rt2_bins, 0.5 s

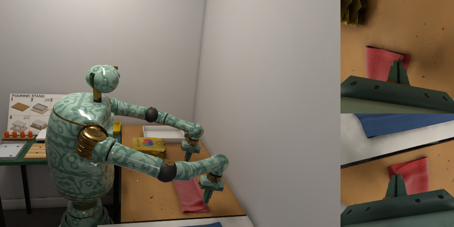R 594 -212 54, -18 0 -98, -98 0 18, 3. L 587 174 45, -20 -2 -98, 98 -3 -20, 4. Base. Camera 187 -1241 878, 18 92 -34, 98 -17 7

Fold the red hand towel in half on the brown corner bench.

0 137 128 112 128 132 128 255 135 128 112 127 133 128 243 128 128 128
